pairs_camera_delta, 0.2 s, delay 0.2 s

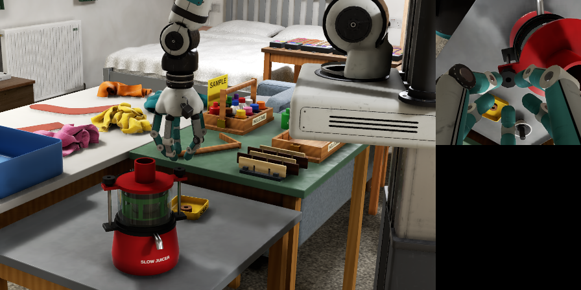R -85 14 1439, -2 95 31, -75 -22 63, 34, tips 0 -25 146, 24 -8 146, 15 20 147, -15 20 146, -24 -8 147. Base. Camera 712, 3 -95 -31

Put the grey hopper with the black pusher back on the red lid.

position x=-14 y=-30 z=+29 rotation rx=-0.2 ry=+0.8 rz=+0.6 grip=+30 thumb thumb_x=+0 thumb_y=-16 thumb_z=+1 index index_x=+15 index_y=-4 index_z=+0 middle middle_x=+9 middle_y=+13 middle_z=+0 ring ring_x=-9 ring_y=+13 ring_z=+0 little little_x=-15 little_y=-4 little_z=+0 | base forward=+0 left=+0 turn_left=+0.0
